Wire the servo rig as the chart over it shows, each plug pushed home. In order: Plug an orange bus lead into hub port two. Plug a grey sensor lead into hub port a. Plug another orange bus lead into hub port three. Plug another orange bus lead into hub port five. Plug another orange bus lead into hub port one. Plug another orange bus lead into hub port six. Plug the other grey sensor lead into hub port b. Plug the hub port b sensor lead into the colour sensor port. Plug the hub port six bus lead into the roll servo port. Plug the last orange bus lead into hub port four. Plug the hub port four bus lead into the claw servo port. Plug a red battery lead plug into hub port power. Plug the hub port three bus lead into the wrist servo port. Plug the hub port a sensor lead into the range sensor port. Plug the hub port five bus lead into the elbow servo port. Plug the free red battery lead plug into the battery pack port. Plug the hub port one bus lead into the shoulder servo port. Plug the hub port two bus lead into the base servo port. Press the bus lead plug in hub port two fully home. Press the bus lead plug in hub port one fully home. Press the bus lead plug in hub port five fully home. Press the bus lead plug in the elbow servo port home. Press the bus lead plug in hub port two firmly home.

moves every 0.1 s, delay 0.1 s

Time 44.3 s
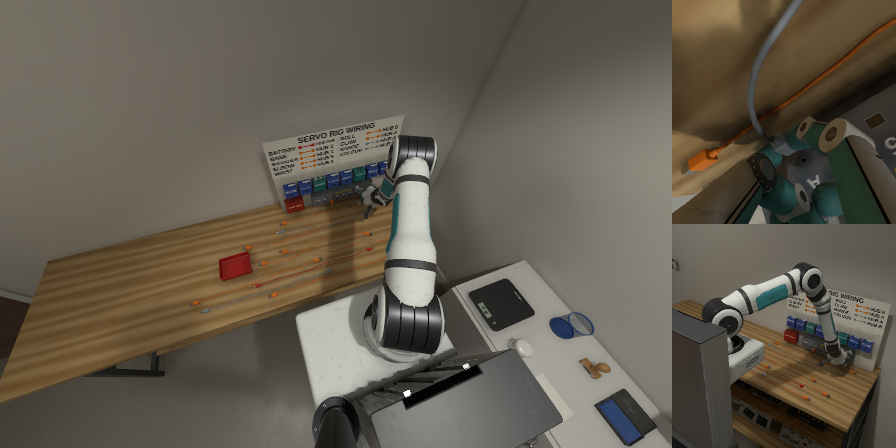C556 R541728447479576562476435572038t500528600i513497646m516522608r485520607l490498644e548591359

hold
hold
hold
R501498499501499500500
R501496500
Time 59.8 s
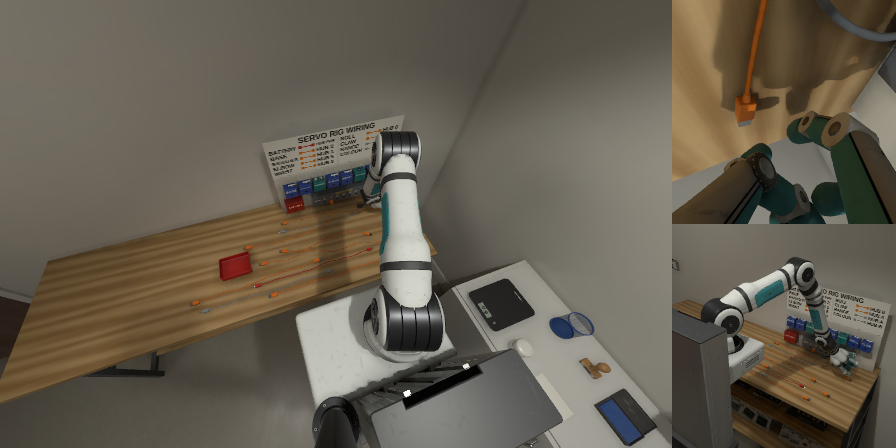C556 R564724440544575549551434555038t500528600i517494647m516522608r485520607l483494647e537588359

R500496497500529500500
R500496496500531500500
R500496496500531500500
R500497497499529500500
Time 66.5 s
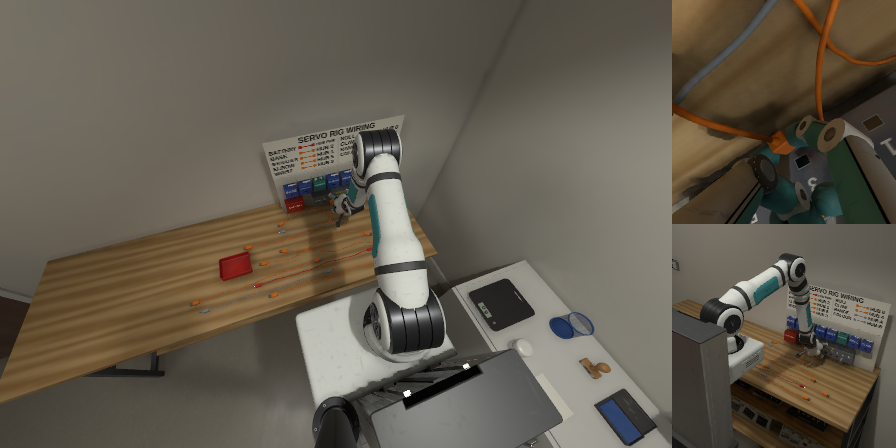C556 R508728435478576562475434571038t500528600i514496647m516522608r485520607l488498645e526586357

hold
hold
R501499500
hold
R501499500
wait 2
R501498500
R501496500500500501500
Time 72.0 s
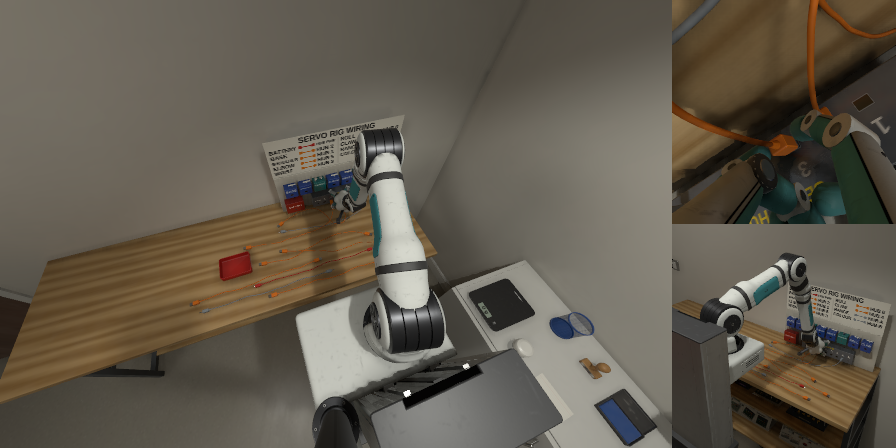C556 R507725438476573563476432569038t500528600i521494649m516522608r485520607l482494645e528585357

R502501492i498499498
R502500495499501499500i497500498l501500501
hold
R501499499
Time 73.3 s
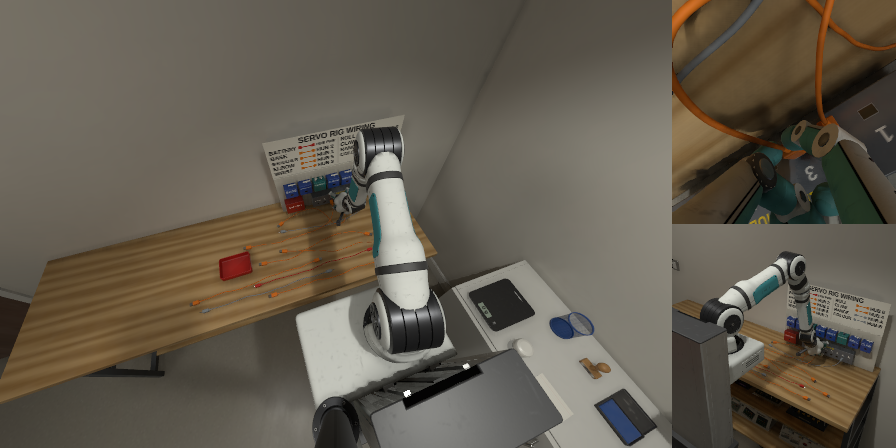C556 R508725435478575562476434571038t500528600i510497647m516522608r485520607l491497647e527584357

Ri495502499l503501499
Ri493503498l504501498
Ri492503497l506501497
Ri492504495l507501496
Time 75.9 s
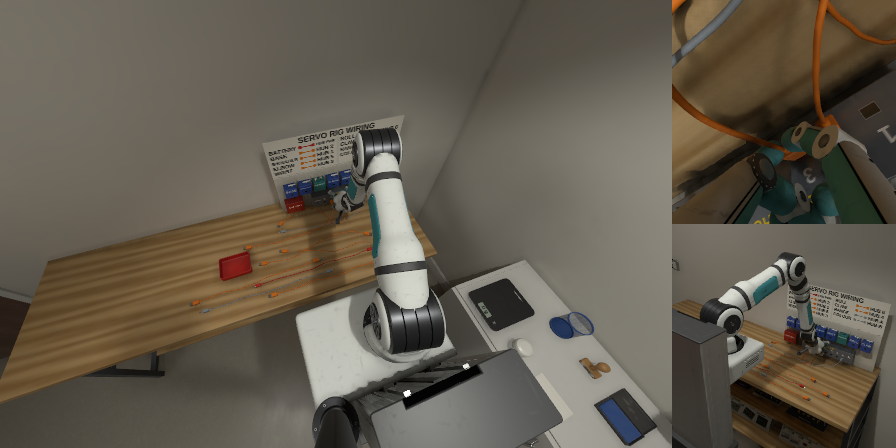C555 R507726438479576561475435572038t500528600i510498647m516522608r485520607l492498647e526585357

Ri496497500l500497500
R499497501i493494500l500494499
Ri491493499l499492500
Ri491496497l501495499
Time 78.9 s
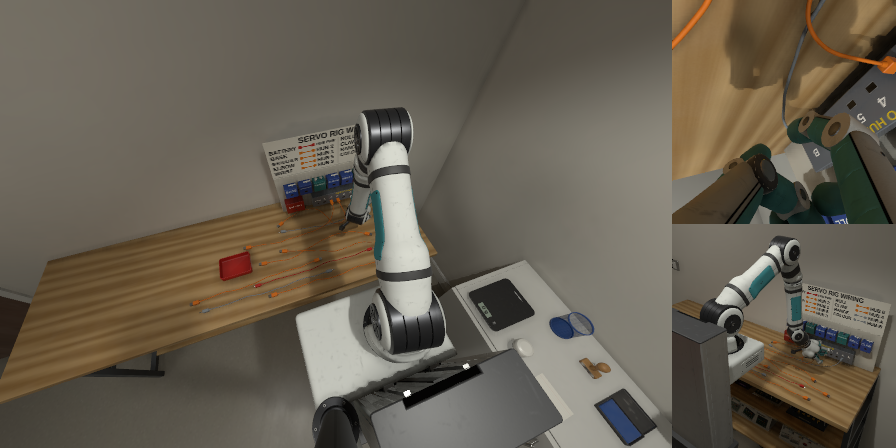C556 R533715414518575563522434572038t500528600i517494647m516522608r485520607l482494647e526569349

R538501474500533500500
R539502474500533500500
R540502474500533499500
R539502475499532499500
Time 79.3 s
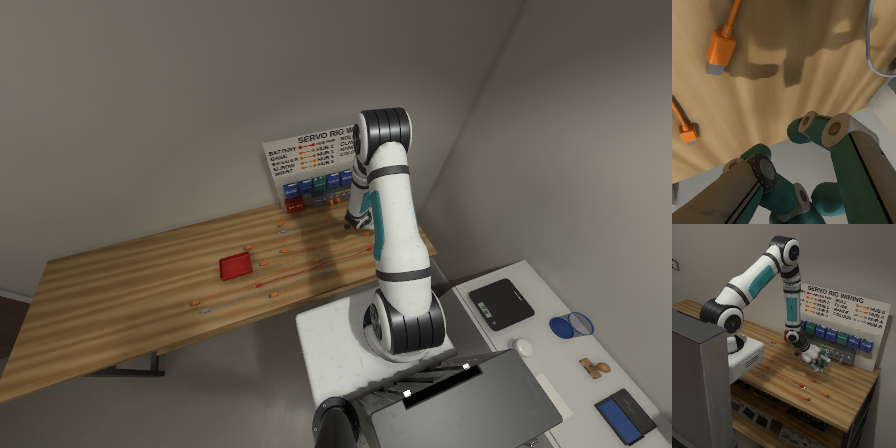C556 R550716403545575548553434554038t500528600i517494647m516522608r485520607l482494647e526569349

R537504476499531500500
R534506478500528500500
R528509483500522500500
R520510488500516500500
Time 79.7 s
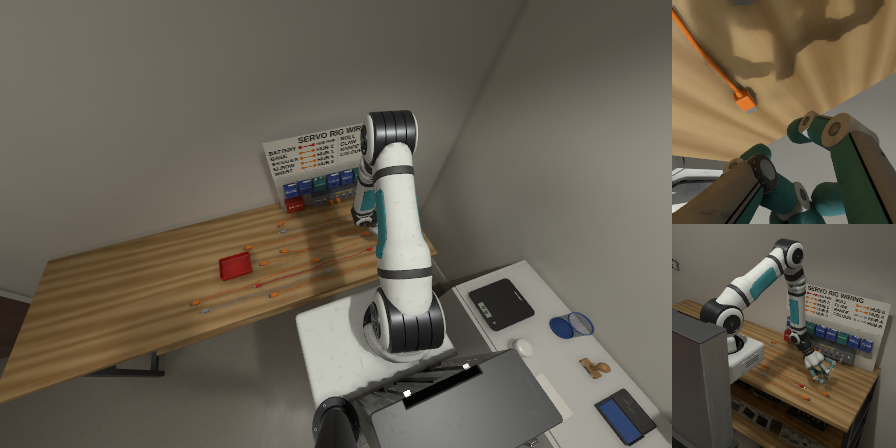C556 R565718392561576525570435528038t500528600i517494647m516522608r485520607l482494647e529571351

R511509493500510499500
R505507497
R501504499500501500500
hold
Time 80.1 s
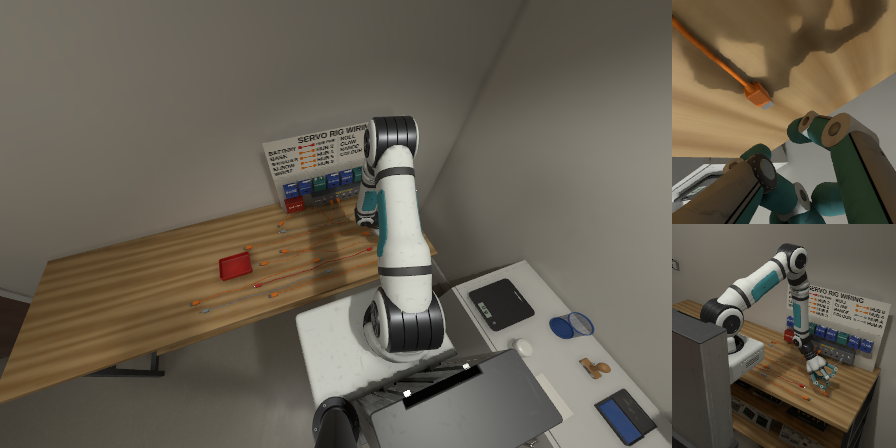C556 R570722390564575517573434519038t500528600i517494647m516522608r485520607l482494647e532576353

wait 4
R500500499
hold
hold
R501499499
hold
R501501499500501500500
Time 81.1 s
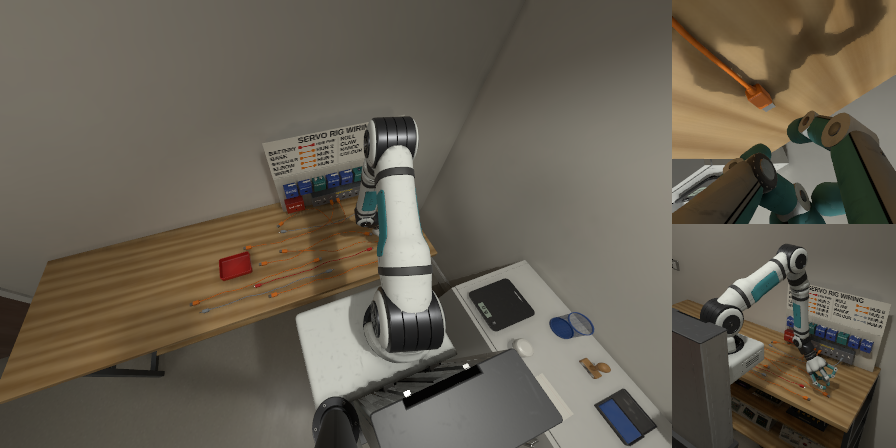C556 R570722390563575517573434519038t500528600i517494647m516522608r485520607l482494647e532576353

R500504499500503500500
R500508499500505500500
R501512499500507500500
R501515498500507500500
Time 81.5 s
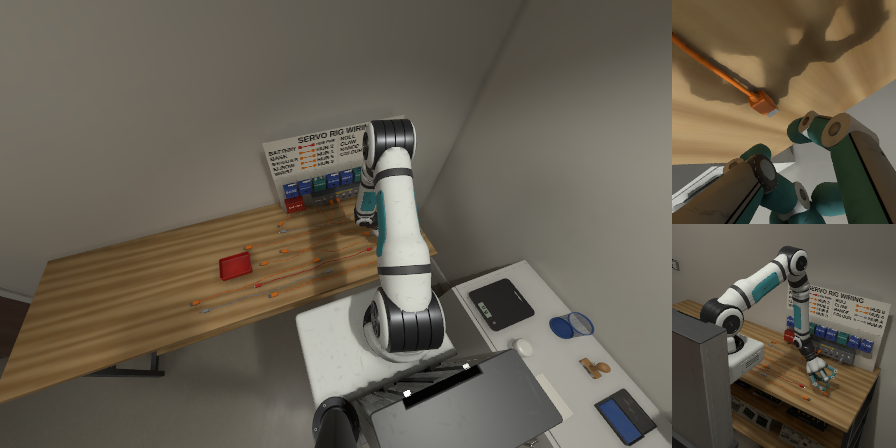C556 R570725390564575513574434515038t500528600i517494647m516522608r485520607l482494647e531578354

R501517499500506500500
R500515499500505500500
R500512499
R500509499
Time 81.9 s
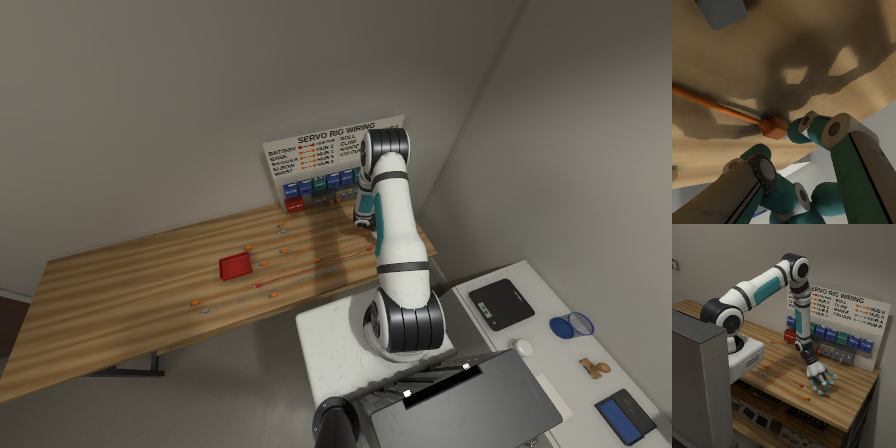C556 R570731389565575508575434509038t500528600i517494647m516522608r485520607l482494647e531585357

R501506500
hold
hold
hold
R500500499i498500500l508503498
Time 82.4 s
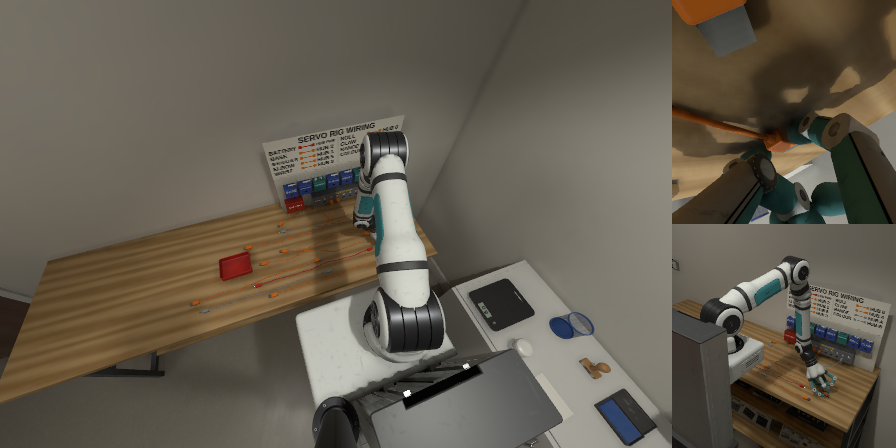C556 R570734389565575508575434509038t500528600i517495647m516522608r485520607l482494646e531588359

Ri491503497
Rl508503498
Rl510503496
Ri494501497l511502494
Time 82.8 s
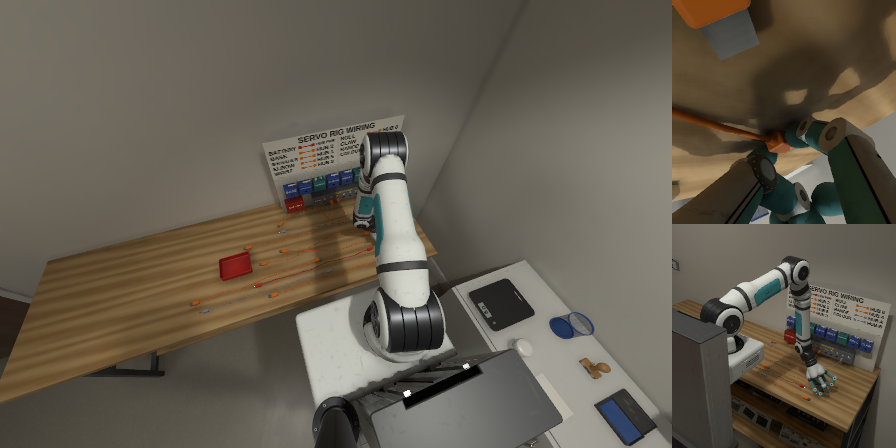C556 R570734389565575508575434509038t500528600i514497646m516522608r485520607l487497646e531588359

hold
Ri493500496l509500495
Ri492500496l507500496
Ri491501496l507500497
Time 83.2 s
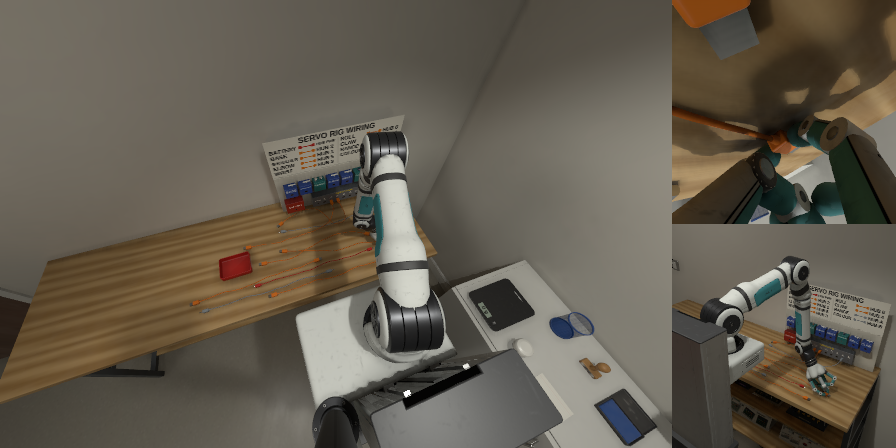C556 R570734389565575508575434509038t500528600i516497647m516522608r485520607l489498645e531588359

hold
hold
R501499499
R501496499
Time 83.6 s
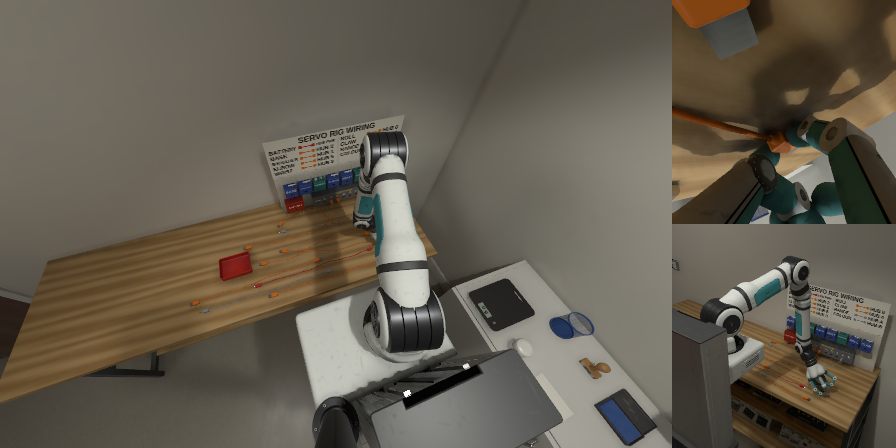C556 R570734389565575508575434509038t500528600i515497647m516522608r485520607l488498646e531588359

R500491499
R499483499500499500500
R498477501500497500500
R495474505500493500500
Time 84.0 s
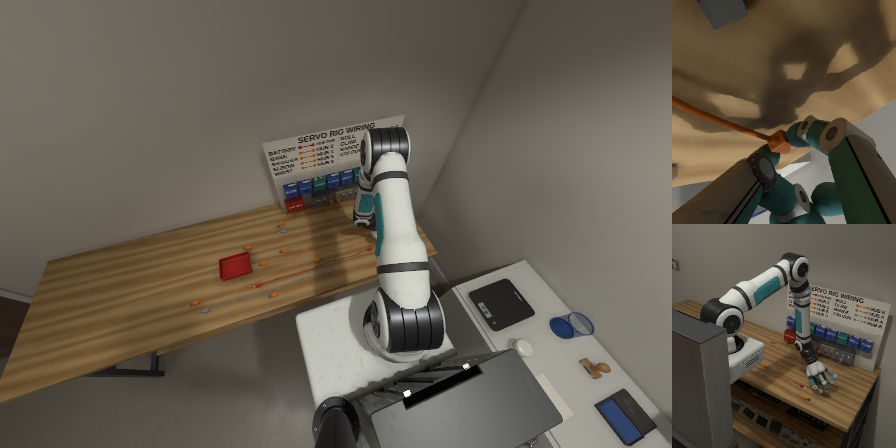C556 R569729389565575509575434510038t500528600i515497647m516522608r485520607l488498646e531585357

R490476510500487500500
R484482515500480500500
R480490519500474500500
R477495522500471500500
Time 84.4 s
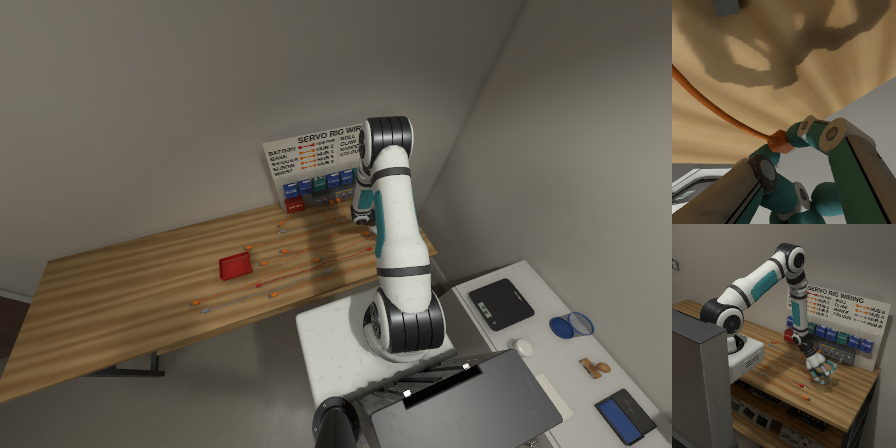C556 R564720395561575523570434527038t500528600i515497647m516522608r485520607l488498646e529576353

R475498524500469500500
R475499525501468500500
R476498525501467501500
R476498525500467501500
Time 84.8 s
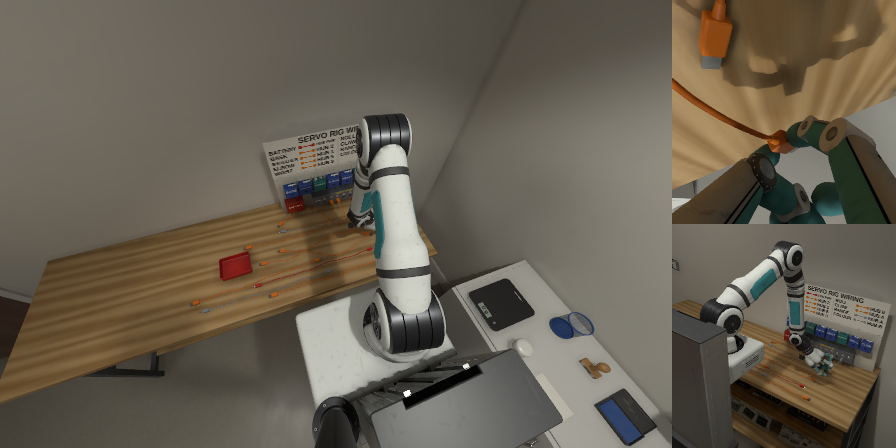C556 R553720407545575548551434556038t500528600i515497647m516522608r485520607l488498646e527574352

R477498525500468501500
R477498526501468501500
R477498526501468500500
R478499525500469500500
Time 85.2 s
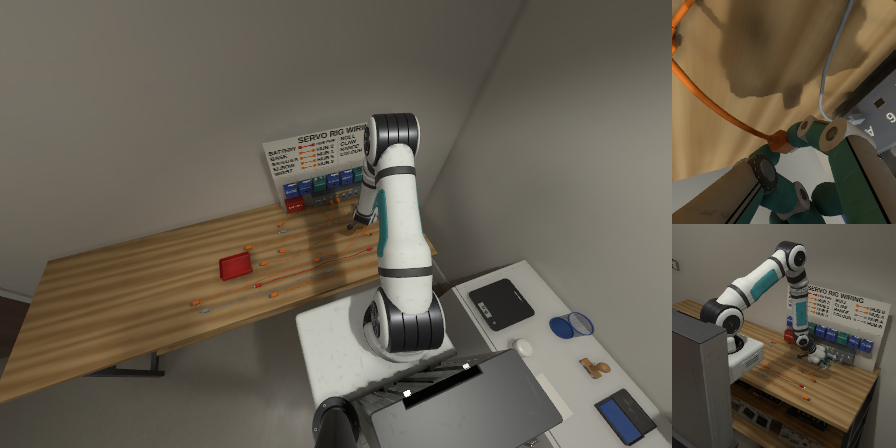C556 R541719418518575563520434573038t500528600i515497647m516522608r485520607l488498646e531573352

R479499525500471501500
R480501525500473501500
R481503525500474501500
R484508525500479501500
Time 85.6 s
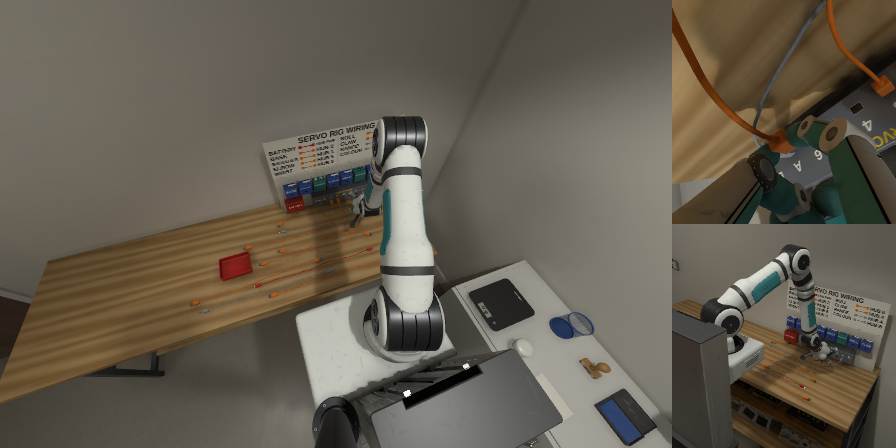C556 R531720429491576565488435575038t500528600i515497647m516522608r485520607l488498646e536576353

R488512524500486501500
R491514520500493501500
R493513516501497501500
R496510510
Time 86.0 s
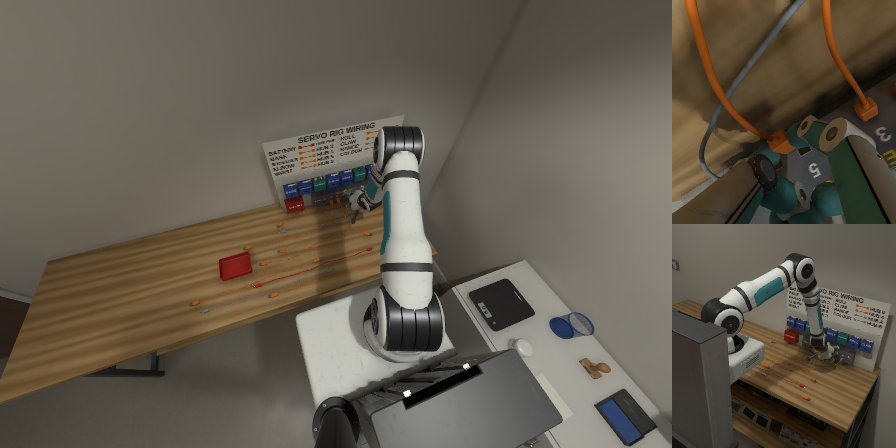C556 R525725438479576562476435572038t500528600i515497647m516522608r485520607l488498646e538584357

R498505505
R500501502
hold
hold
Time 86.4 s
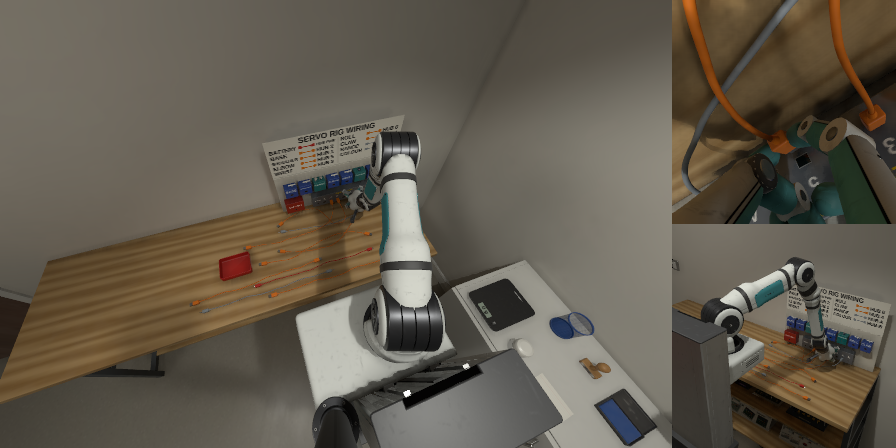C556 R524728441478575562475434571038t500528600i515497647m516522608r485520607l488498646e538588359

R500499499
Ri497500500l506501499
Ri488502494l512502493
hold
hold
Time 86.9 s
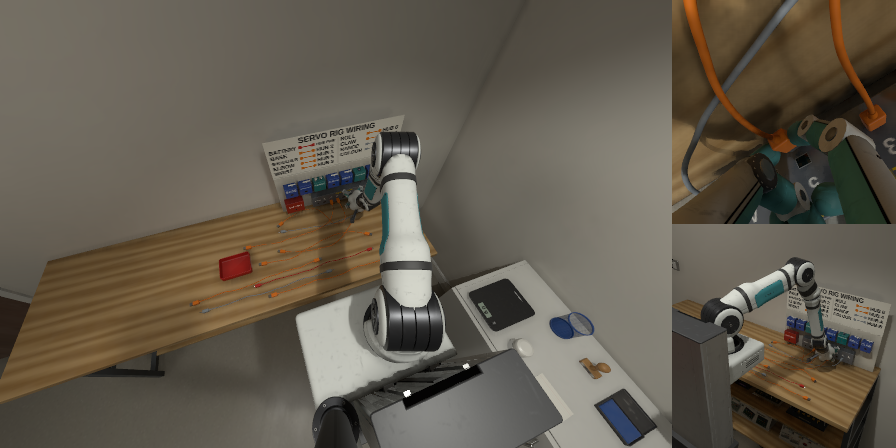C556 R524728441479575562476434571038t500528600i516496648m516522608r485520607l489498646e538588359

Ri487502493l510500494
hold
hold
hold
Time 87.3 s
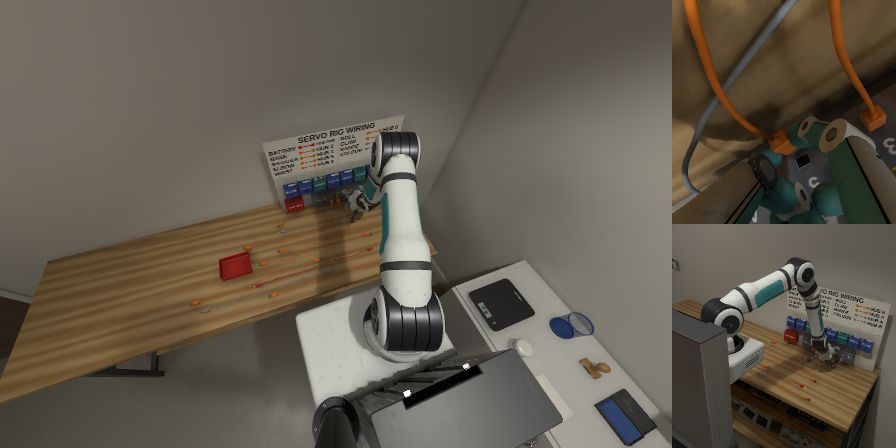C556 R524728441479575562476434571038t500528600i515497647m516522608r485520607l489499645e538588359

hold
hold
R501498500499500501500
R501497501499499502500
R502495502499499504500
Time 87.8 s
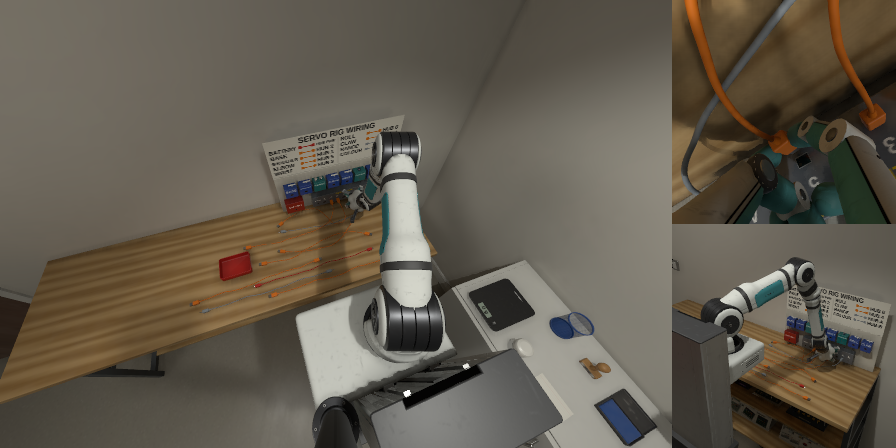C556 R525727441478576562476435572038t500528600i515497647m516522608r485520607l489499645e538588359

R502494502499498505500
R501493503499498505500
R501494503499499505500
R500496504499499503500
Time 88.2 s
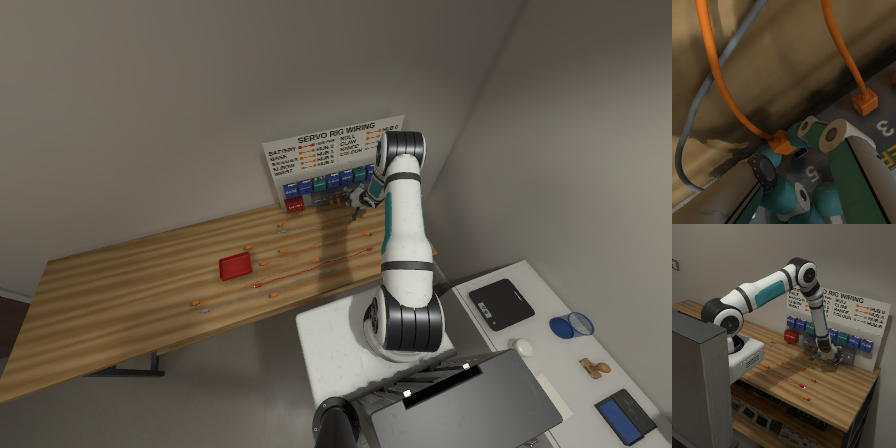C556 R525725443471575560479434572038t500528600i515497647m516522608r485520607l489499645e540588358

R499498504500499502500
R499499504
R499499503
R499499503
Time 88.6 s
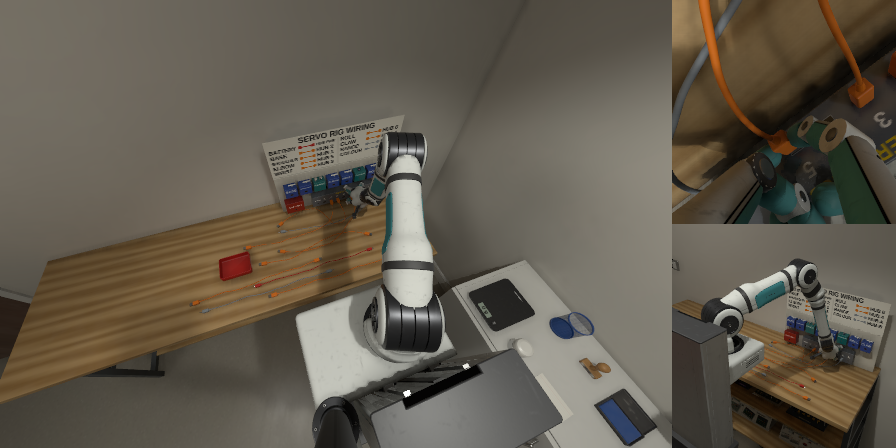C556 R524725445469574559480434572038t500528600i515497647m516522608r485520607l489498645e541588359

R499499502
hold
R499498501501500500500
hold
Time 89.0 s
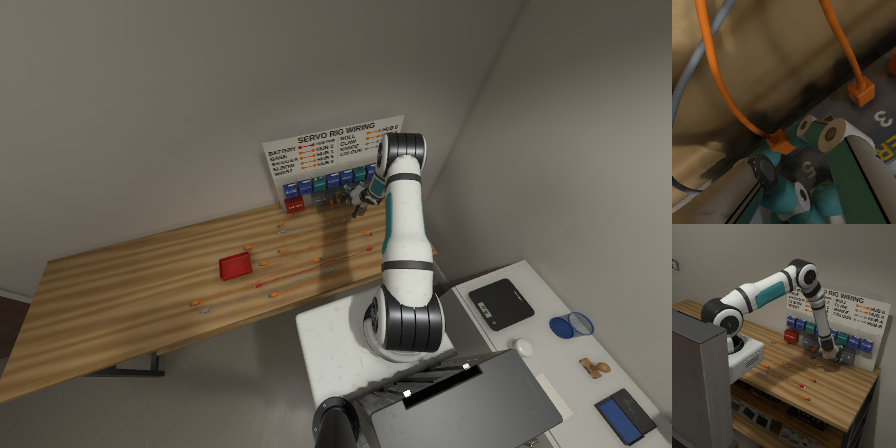C556 R524725445469574559480434572038t500528600i515496647m516522608r485520607l489497645e541589359

hold
R499499502501500501500
R499498504502500501500
R499498504503500501500
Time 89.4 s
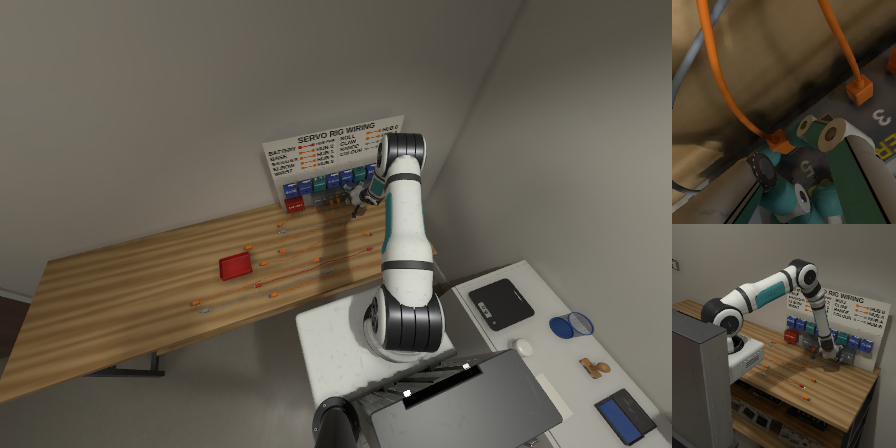C556 R524725446468573560480433572038t500528600i515496647m516522608r485520607l489497645e541589359

R499497504
R499498503
hold
hold
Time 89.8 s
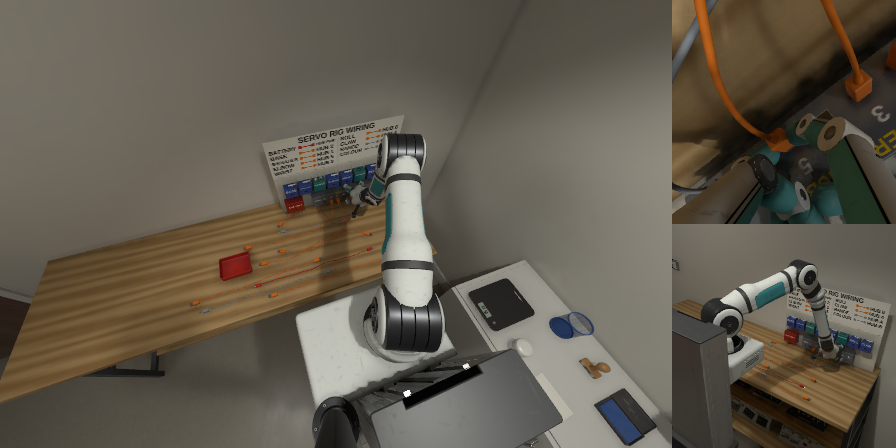C555 R524724447468572561481432570038t500528600i515495647m516522608r485520607l489496645e541589359

Ri503499500l494498500
Ri505498500
R499499502i506498500
R499499500501500500500l494498500
Ri500501500l498500500
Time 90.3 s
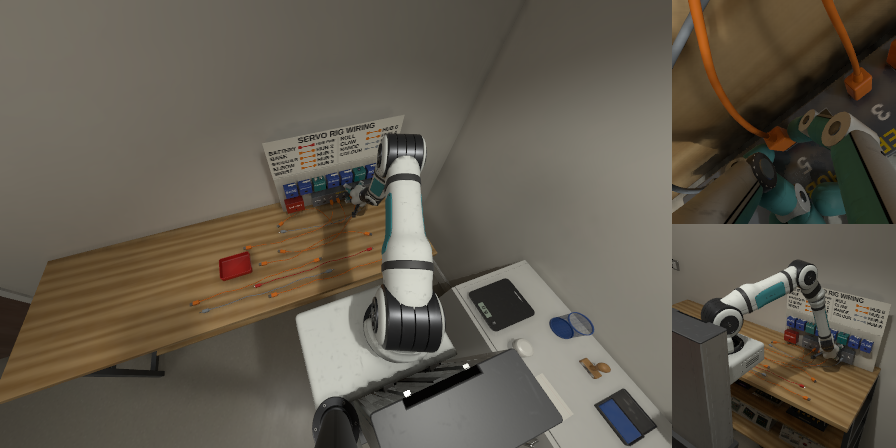C556 R524724447468572562481431570037t500528600i519493647m516522608r485520606l485494645e541590359

Ri497501500
Rl501501500
hold
Rl501500500
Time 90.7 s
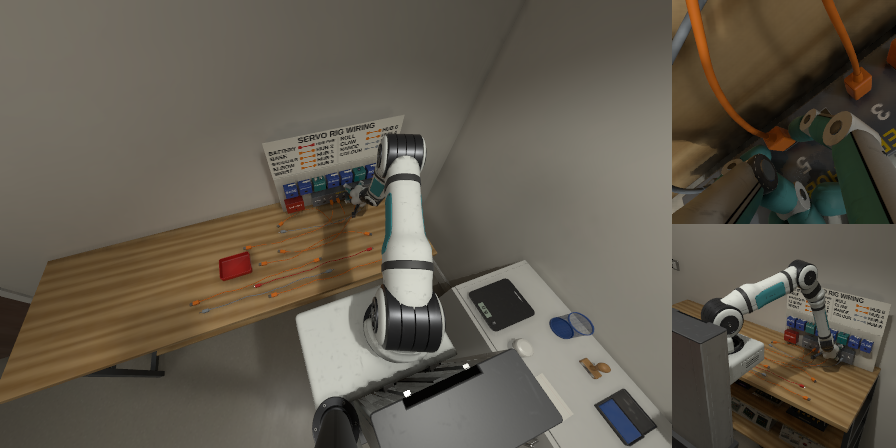C556 R524724447468571562481431569037t500528600i518494647m516522608r485520606l483494645e541590359

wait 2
R500500498500500499500
R500500496499501498500
R500500493499501496500
R501500491499501495500
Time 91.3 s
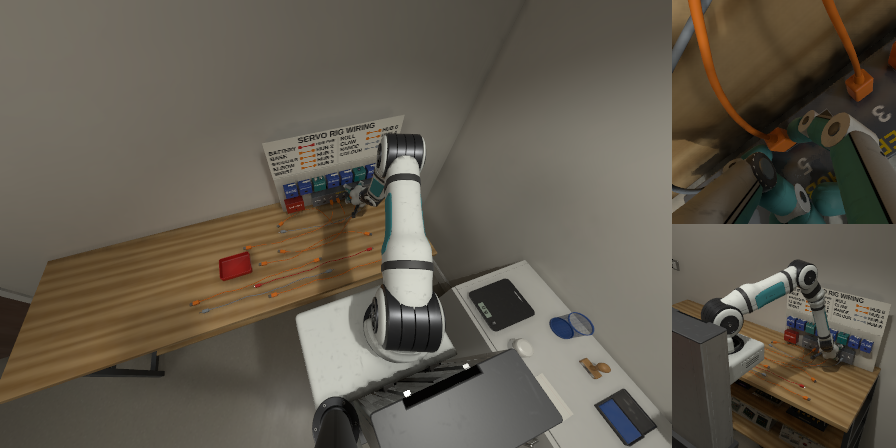C556 R524724446469572562481431570038t500528600i518494647m516522608r485520607l483494645e541589359

R502500489499502494500i501500500l501500501
R502501489499502494500
R501501491500501496500l501501501
R501500494500500497500i501500499
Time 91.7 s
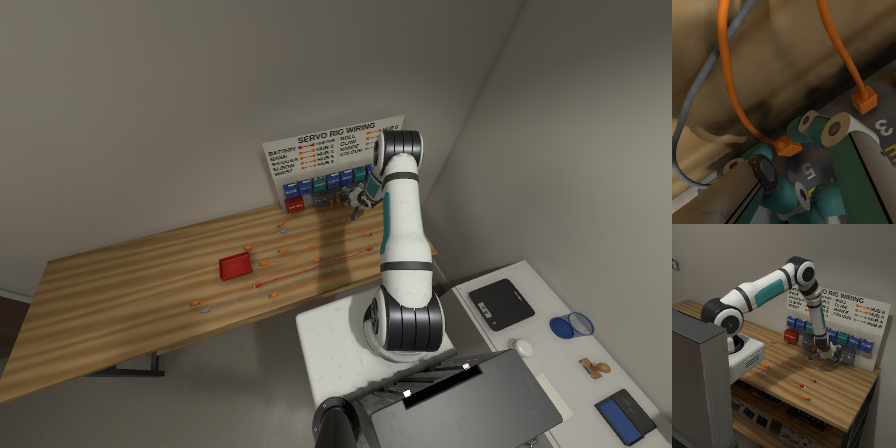C556 R524725443476575562477434571038t500528600i518494647m516522608r485520607l484494646e538587358

hold
hold
Ri501500500
hold
Ri494502500l506502500
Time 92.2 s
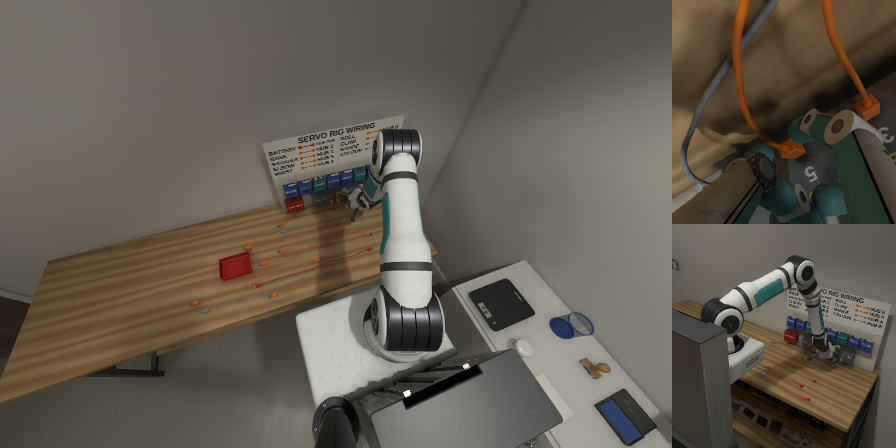C556 R525725441478576562475434571038t500528600i519494646m516522608r485520607l484495646e538586358

Ri494502500
Ri494502500l506502500
Ri494502500l505501500
Ri494502499
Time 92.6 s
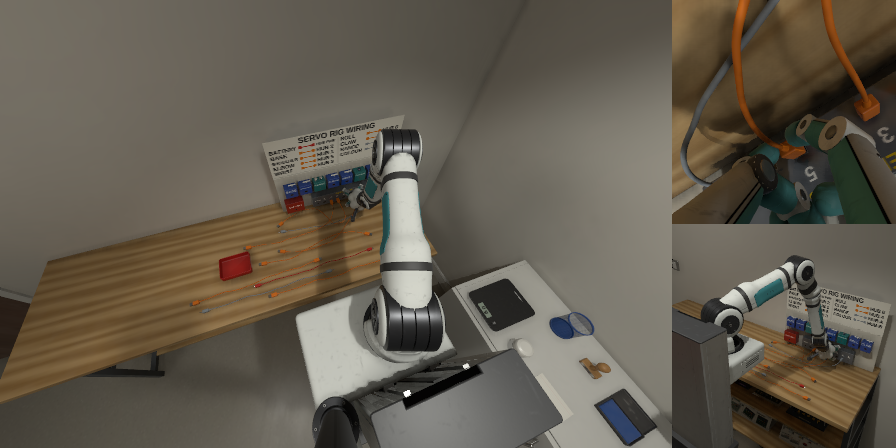C556 R525725441478576562475434571038t500528600i514495647m516522608r485520607l489497647e538586358

Ri494502499
Ri497501500
Ri495502499l502501499
Ri494502499l503501498
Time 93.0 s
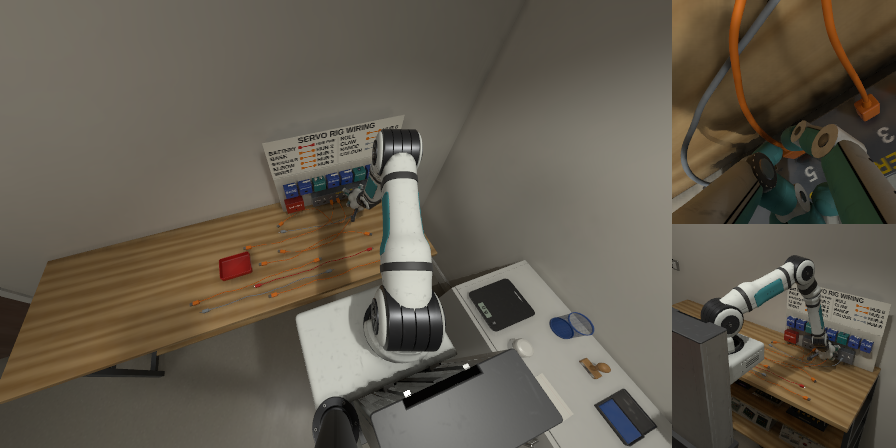C556 R525725441478576562475434571038t500528600i510497647m516522608r485520607l491497647e538586358

Rl505502497
Ri493502497l506502496
Ri493502496l508502495
Ri496501497l510502494
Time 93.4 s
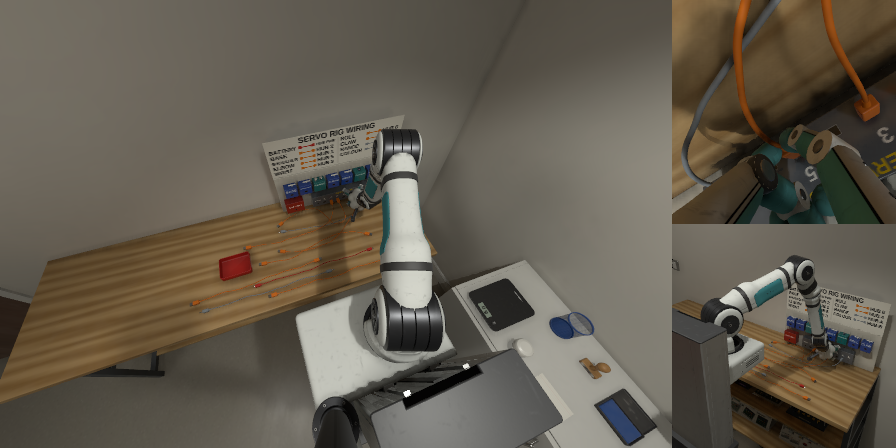C556 R525725441478576562475435571038t500528600i508498648m516522608r485520607l490498647e538586358

hold
R500499500
R499499502
R498499504
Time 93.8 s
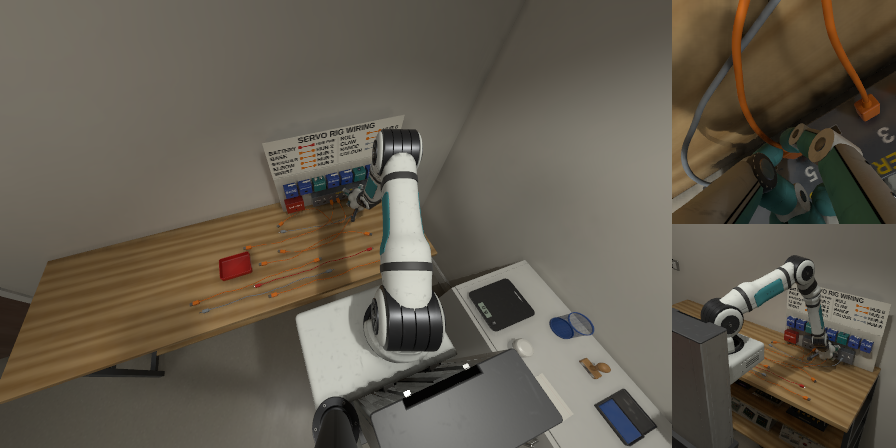C556 R525725441478576562475434571038t500528600i508497647m516522608r485520607l491498647e538586358

R498498506500501500500
R498498508
R497498510i498503498l500503500
R496498511i496507496l500507500
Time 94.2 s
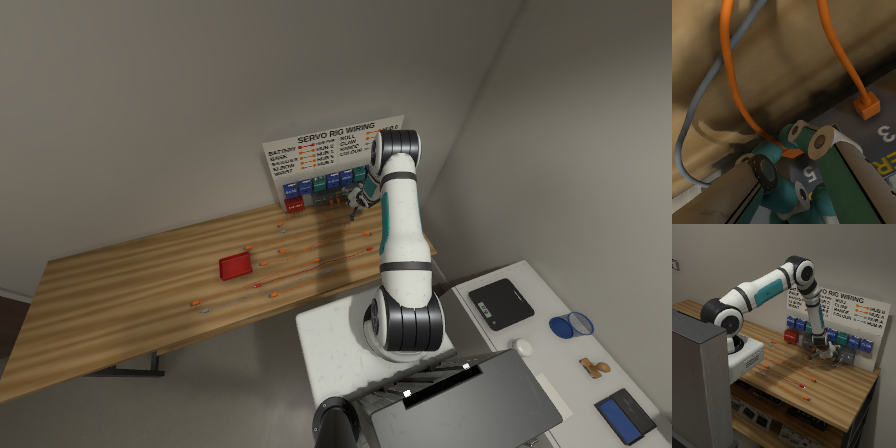C555 R524725443479576561476435572038t500528600i509494648m516522608r485520607l493495646e537586359

R496498511i494511495l500510500
R496498511i492513494l502511499
R496498512i493512495l503511498
Ri494512496l505512497
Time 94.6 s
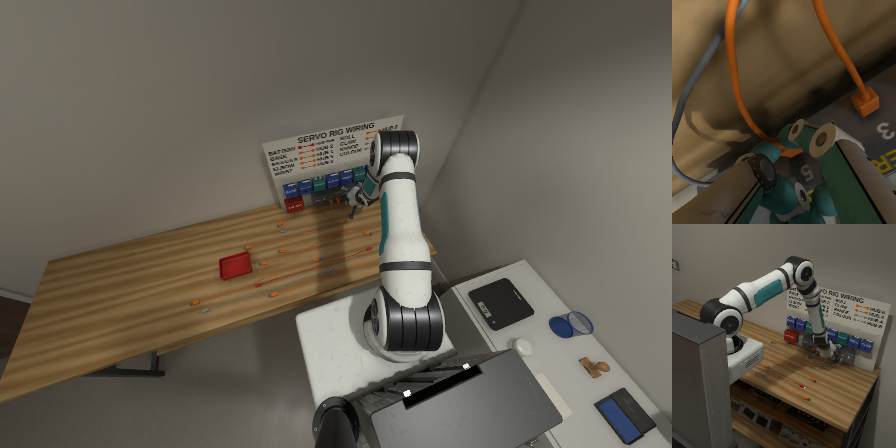C555 R523725445479576561476436572038t500528600i509495647m516522608r485520607l492495648e536587359

hold
hold
hold
R497499508
R498499506
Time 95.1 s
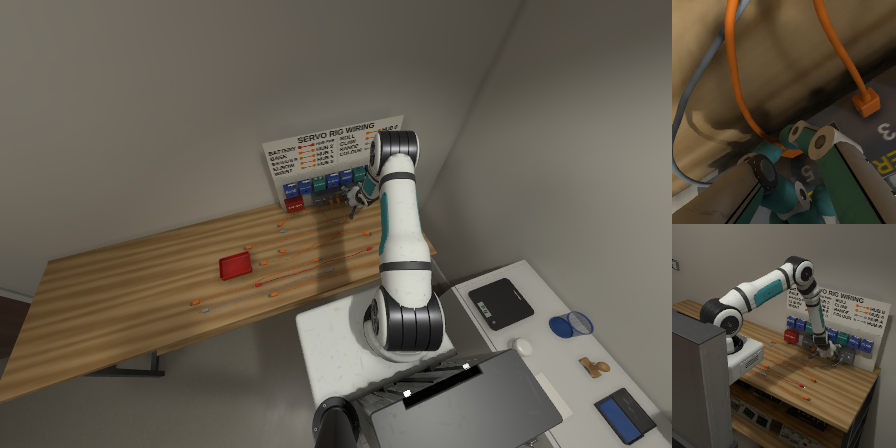C555 R523725445480577561476436573038t500528600i509496648m516522608r485520607l492496648e536587360

R499499504
R499499502
R500499501
R500498500
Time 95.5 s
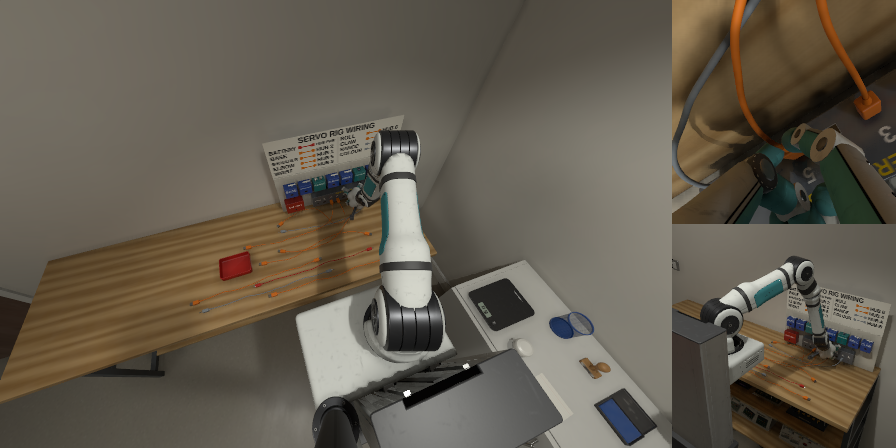C555 R524725443479576561475436572038t500528600i509499647m516522608r485520607l492499648e537587359

Ri497496498l497494501
Ri495492498l497490501
Ri495491498l497489501
Ri494494497l497491500
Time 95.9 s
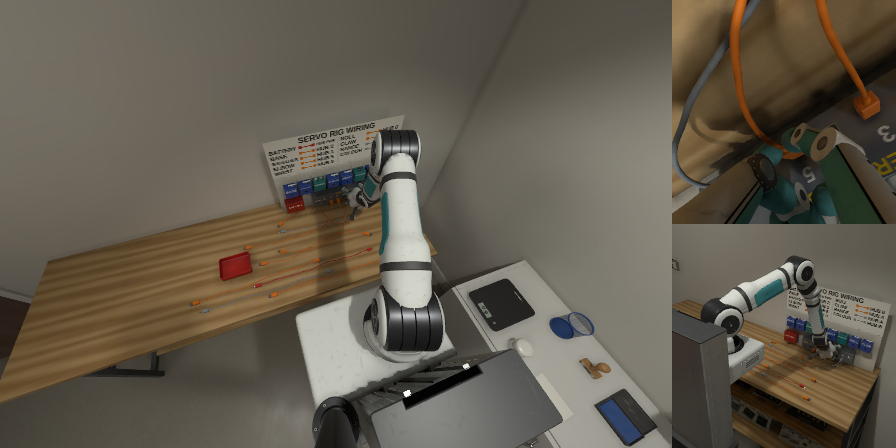C556 R524725443479576562476435572038t500528600i509496647m516522608r485520607l490496649e537586358

Ri504493500l497495500
Ri505496500l498501500
Ri507501501l499504500
Ri508503501l498505499
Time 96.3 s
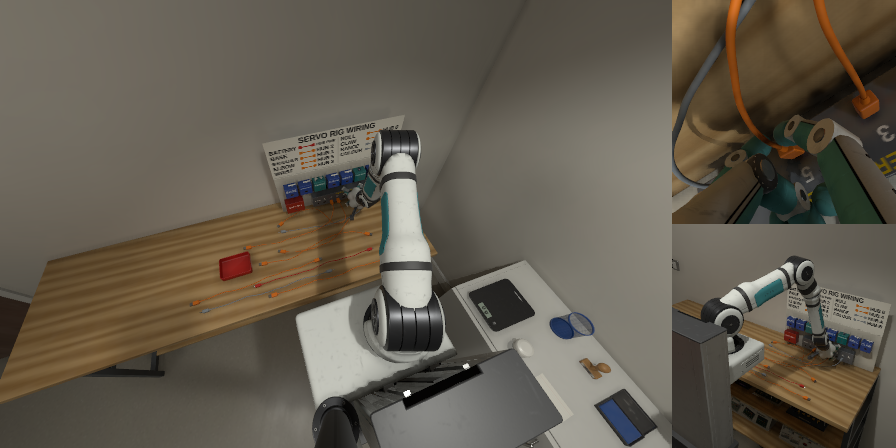C556 R524725443479576562476435572038t500528600i509489646m516522608r485520607l487488649e537587358

Ri506504500l497504499
Ri503503500l496502500
Rl497501499
Ri501501500
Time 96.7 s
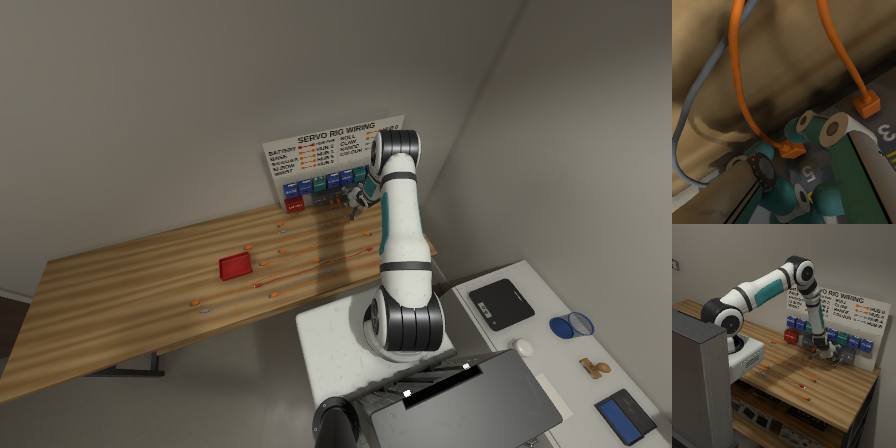C556 R524725443479576562476435572038t500528600i517493647m516522608r485520607l485494648e537586358

hold
hold
R501496496
R503491492
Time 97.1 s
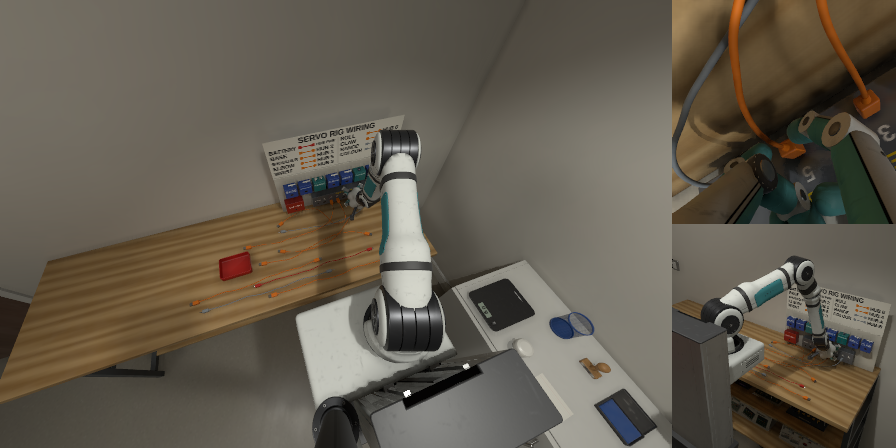C556 R524725443479576562476435572038t500528600i517494647m516522608r485520607l483494647e537586358

R505484487500501500500
R506480482500504500500
R506479479501510500500
R506481477500515500500
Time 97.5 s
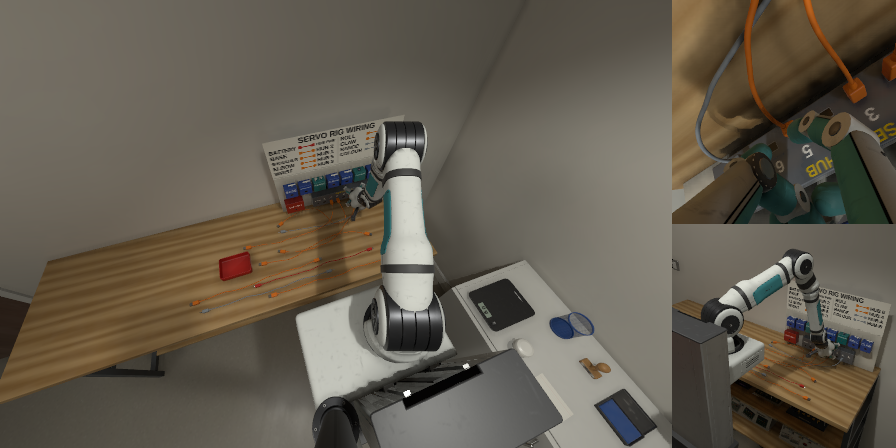C556 R526718437482576563479434573038t500528600i517494647m516522608r485520607l483494647e538580355

R505488479500519500500
R504495483500521500500
R504499485500523500500
R504500485500524500500
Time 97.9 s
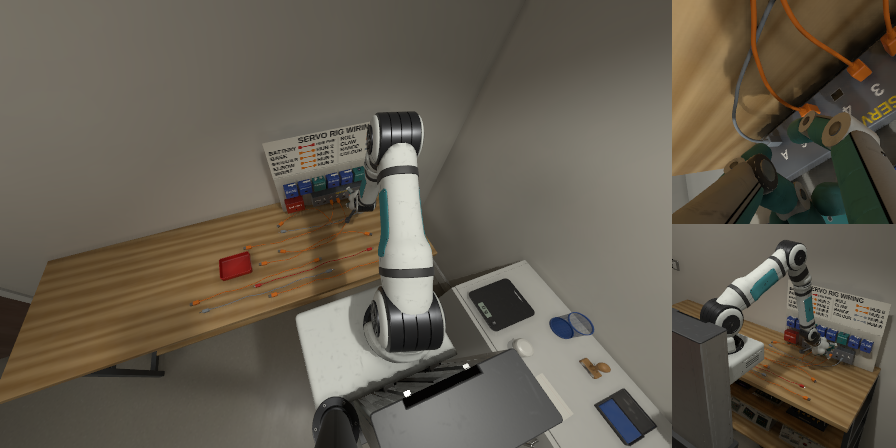C556 R529714429500575566500434575038t500528600i517494647m516522608r485520607l483494647e533572351

R503501484500525500500
R504500484500526499500
R504500484500527499500
R504501483500527500500
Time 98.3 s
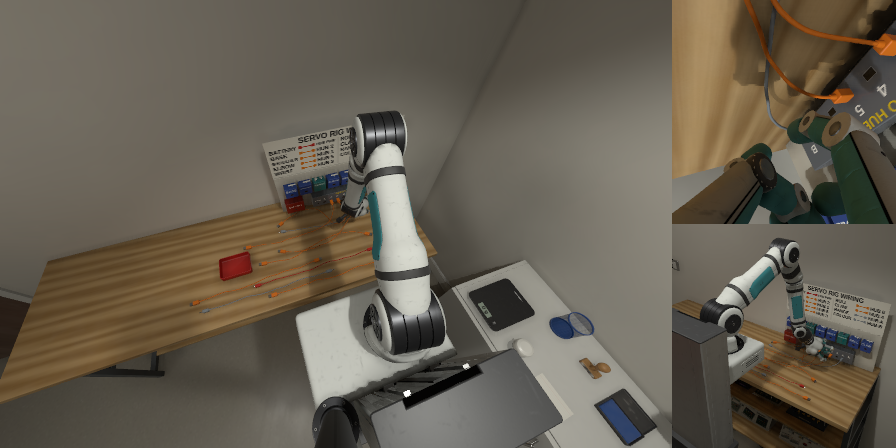C556 R531715422524575561527434570038t500528600i517494647m516522608r485520607l483494647e524571350

R505501483500528500500
R505501483500530500500
R505501483500532500500
R506501483500532500500
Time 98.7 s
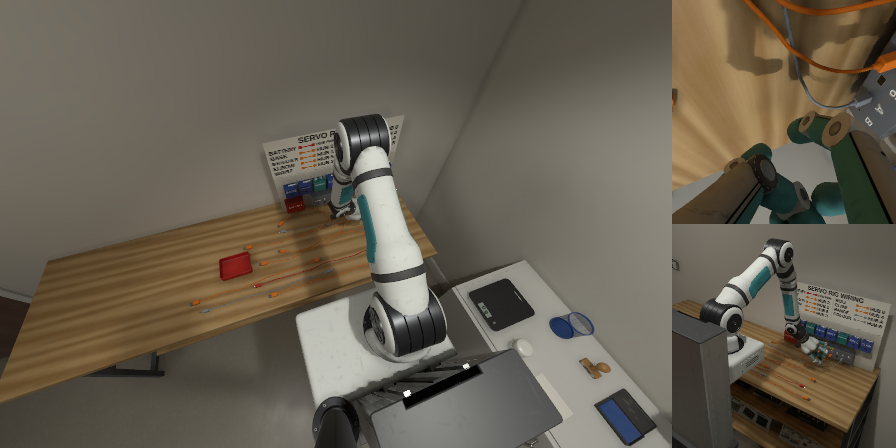C556 R533715415546575546554434553038t500528600i517494647m516522608r485520607l483494647e516573349

R506501482499533500500
R507501482499533500500
R507501482500533500500
R507501482500532500500
